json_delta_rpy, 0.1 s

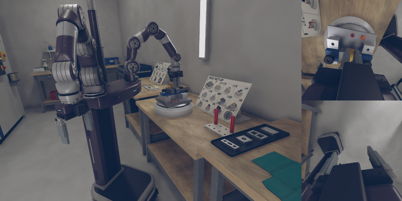R 269 -479 255, 0 0 -100, 0 -100 0, 94. L 311 422 227, 1 -1 -100, -63 -77 0, 15. Base. Camera 783 -824 537, -48 83 -30, 87 48 -6

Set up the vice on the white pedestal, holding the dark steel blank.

{"left": {"position": {"x": 0.0, "y": -0.1, "z": -2.4}, "grip": 0.00}}
